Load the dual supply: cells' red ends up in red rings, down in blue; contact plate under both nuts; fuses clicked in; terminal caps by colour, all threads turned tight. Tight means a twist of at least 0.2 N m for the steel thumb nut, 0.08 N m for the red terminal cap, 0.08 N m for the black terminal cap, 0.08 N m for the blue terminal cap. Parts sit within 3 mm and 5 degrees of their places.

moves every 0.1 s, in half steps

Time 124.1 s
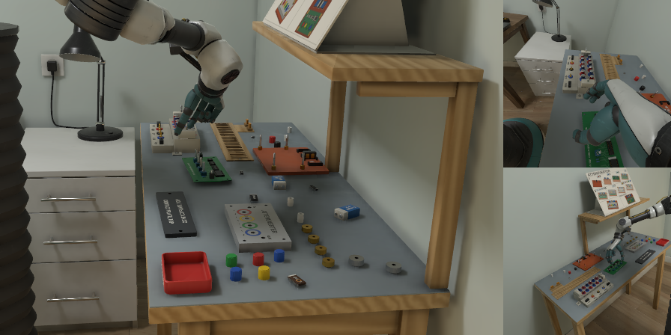C518 R465593611453588509518499598064t516508624i524587626m506587625r490540566l479539560e438521526

R499510401500430483500t499499500i500499500l501500500
R499512398502430482500
R498514397503428483500t500499500
R496514398503430483500
R496516398506430483500
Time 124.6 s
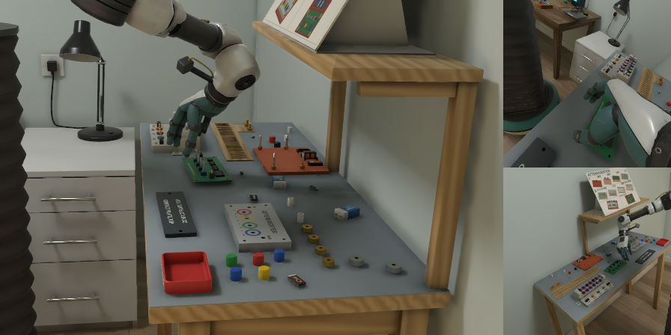C518 R466598582472595486451499587064t515508624i524587626m507587625r490540566l479539560e441515525

R496516398507428485500
R498516400510428487500
R499518398512426489500
R498518400514426489500
R499518404517424492500
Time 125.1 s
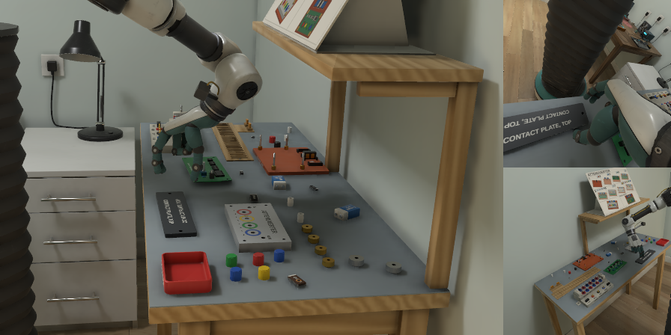C518 R467604556493599486408499540064t515508624i524587626m507587625r490540566l479539560e441510522

R498520408519422493500
R499522421518426496500
R501522438516432499500
R499516462511448500500
R499510484507466502500
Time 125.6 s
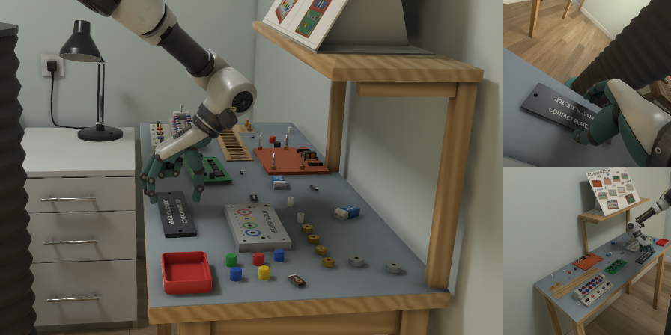C518 R468609539499600499401499483064t515508624i524587626m507587625r490540566l479539560e439510519

R497504497503484500500
hold
hold
R499496501500500500500
hold
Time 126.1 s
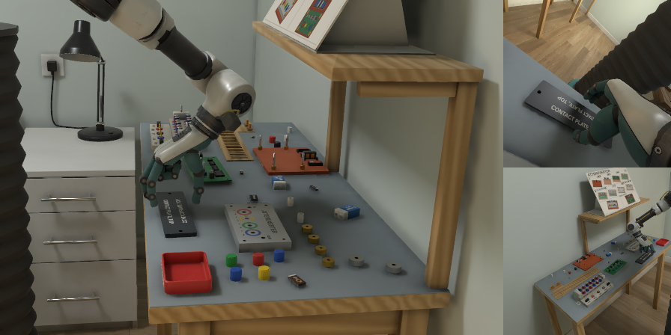C518 R468610539499600500402499479064t515508624i524587626m507587625r490540566l479539560e438512519

R497500500
R497510500
R497518500
R499518501
R497512503
